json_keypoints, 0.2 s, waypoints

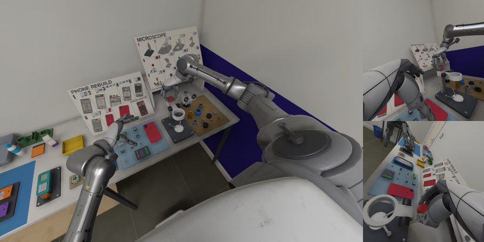R 693 -286 205, -1 -1 -100, 40 92 -2, 22, tips 16 32 134, 26 69 135, 7 73 135, -11 43 67. L 552 -32 223, 19 -66 -73, -80 33 -50, 104, tips 9 10 133, 25 -112 135, 7 -113 135, -11 -113 131. Base. Head -29 50. Camera 124 -40 741, 56 -31 -77, -49 -87 0
{"right": {"points": [694.2, -284.3, 325.3, 684.9, -305.4, 205.7, 701.7, -266.4, 205.0], "thumb": [15.6, 32.3, 133.8], "index": [26.2, 68.9, 134.6], "middle": [6.6, 73.0, 135.1], "ring": [-10.6, 43.3, 66.5]}, "left": {"points": [529.4, 46.7, 310.4, 502.7, -11.1, 191.4, 601.2, -52.6, 253.8], "thumb": [8.8, 9.9, 133.1], "index": [24.9, -112.5, 134.8], "middle": [6.5, -112.5, 135.3], "ring": [-11.4, -113.2, 131.3]}, "base": [0.0, 0.0, 0.000], "head": [-0.507, 0.873]}

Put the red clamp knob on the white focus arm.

{"right": {"points": [693.3, -284.0, 326.2, 682.2, -293.2, 206.3, 704.0, -276.4, 206.2], "thumb": [17.6, 58.3, 123.8], "index": [23.6, 57.3, 130.5], "middle": [6.2, 57.8, 128.9], "ring": [-10.6, 44.3, 63.5]}, "left": {"points": [529.4, 47.3, 310.4, 502.8, -10.6, 191.3, 601.3, -52.0, 253.7]}, "base": [0.0, 0.1, 0.000], "head": [-0.504, 0.873]}
